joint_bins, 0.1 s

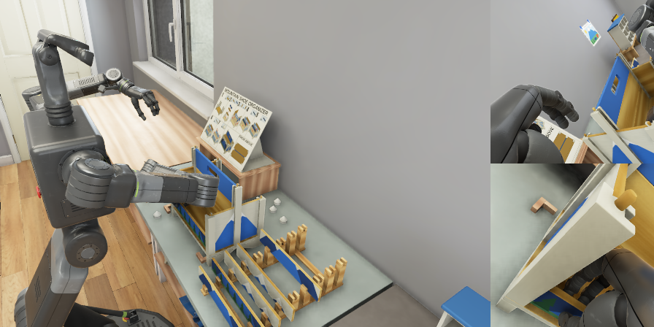R joints 68 -1 -107 100 29 -91 110, 347 111 875, 0 1 -100, 100 0 0, 9, tips 14 36 124, 23 60 125, 0 60 125, -9 40 59, -20 37 56. L joints 107 103 -97 111 146 -61 -62, 335 356 1183, 25 -43 -87, -43 75 -50, 60, tips 15 -9 124, 24 -84 125, 6 -84 125, -10 -40 66, -21 -39 60. Torso joints 384. Base. Camera -61 -988 1719, 48 73 -49, 85 -53 4

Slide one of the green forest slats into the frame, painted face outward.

130 128 131 131 130 125 127 88 129 125 128 128 131 128 130 132 128 128 128 128 128 128 128 128 128 128 128 128 128 128 158 128 128 128 128 128 128 128 128 128 128 128 128 128 128 128 128 128 128 128
